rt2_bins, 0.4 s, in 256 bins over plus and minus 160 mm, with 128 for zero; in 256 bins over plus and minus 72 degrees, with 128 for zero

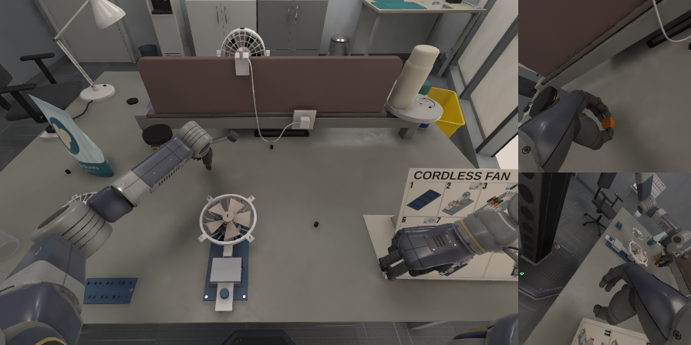R 270 -303 133, 0 0 -100, 0 100 0, 34, tips 15 22 125, 24 71 125, 6 71 125, -10 40 66, -21 39 60. L 657 178 60, 0 -1 -100, -96 -30 0, 17, tips 16 -32 124, 24 -64 125, 6 -64 125, -10 -40 59, -21 -39 54. Base. Head 0 48. Camera 112 -1 623, 67 0 -74, 0 -100 0

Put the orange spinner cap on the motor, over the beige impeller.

0 128 128 128 128 128 128 166 128 128 128 128 128 128 128 128 128 128 128 128 128 128 128 67 104 162 128 128 154 249 128 128 128 128 128 128 128 128 128 128 128 127 128 127 127 128 128 128 128 128
